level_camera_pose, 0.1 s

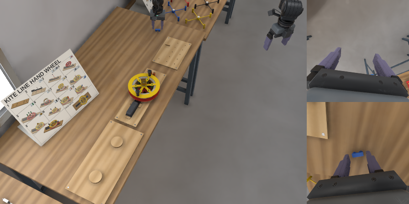R 23 1262 1542, 0 100 -1, -100 0 8, 47. L 595 980 1062, 0 100 0, 94 0 34, 94. Base. Camera 2097, 0 81 59, 100 0 0
R506816636500600499400500508047 L649745516500600500594500534094 B500500500

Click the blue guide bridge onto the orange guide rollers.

R506820636 L649745515
